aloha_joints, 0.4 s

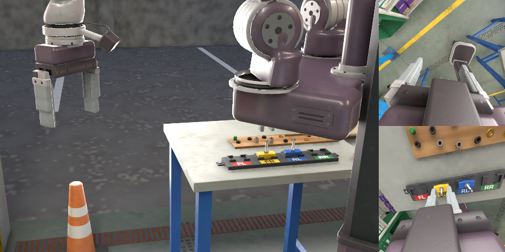R joints 28 46 28 131 0 -26 17, 237 -281 104, 1 -1 -100, -70 -71 0, 24. L joints 43 16 17 108 0 39 -43, 323 433 320, 0 0 -100, 0 -100 0, 94. Torso joints 904. Base. Camera -262 970 562, 50 -80 -33, -85 -53 1
[0.749, 0.282, 0.303, 1.878, -0.001, 0.680, -0.748, 1.00, 0.484, 0.807, 0.482, 2.286, 0.002, -0.451, 0.294, 0.25, 0.904, 0.000, 0.000, 0.000]

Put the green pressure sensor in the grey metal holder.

[0.749, 0.283, 0.302, 1.877, 0.000, 0.680, -0.749, 1.00, 0.678, 0.857, 0.306, 2.042, -0.052, -0.074, 0.145, 0.26, 0.904, 0.000, 0.000, 0.000]
